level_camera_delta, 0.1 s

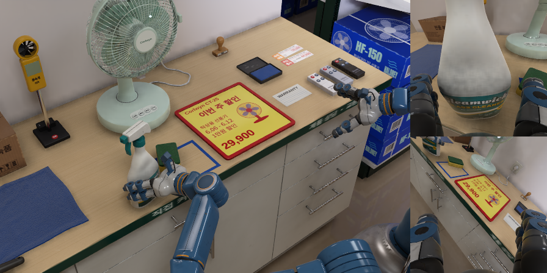R 378 896 1126, -82 45 35, 18 -38 91, 115, tips 0 -72 116, 15 70 117, -15 70 117. L -163 990 965, -78 31 55, 58 0 82, 115, tips 0 75 113, 15 -75 115, -15 -75 115. Camera 1995, -1 66 75, 100 1 0

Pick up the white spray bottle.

R500500500 L493503504500500500500t500500500i500501500m500501500
